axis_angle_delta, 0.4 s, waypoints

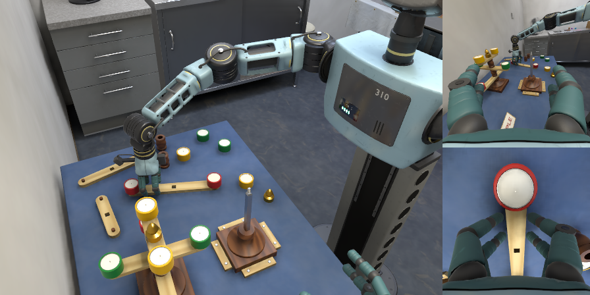R 602 -309 23, -1 0 -100, -44 -90 0, 36, tips 19 -27 130, 19 25 130, -19 25 130, -19 -26 130. L 498 278 259, 16 -99 -7, -98 -15 -13, 112, tips 19 66 131, 19 -66 131, -19 -66 131, -19 66 131. Base. Camera 802 441 808, -39 -65 -65, -85 52 -1

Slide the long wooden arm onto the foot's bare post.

right position: 0.0 0.0 -0.9; rotation: -0.14 -0.98 0.11 0.1; gripper: 4.5; thumb: 0.0 -0.3 0.1; index: 0.0 0.5 0.0; middle: 0.0 0.5 0.1; ring: 0.0 -0.5 0.1
left position: 0.0 0.0 0.0; rotation: 0.54 -0.81 -0.22 0.1
base: 0.0 0.0 0.0
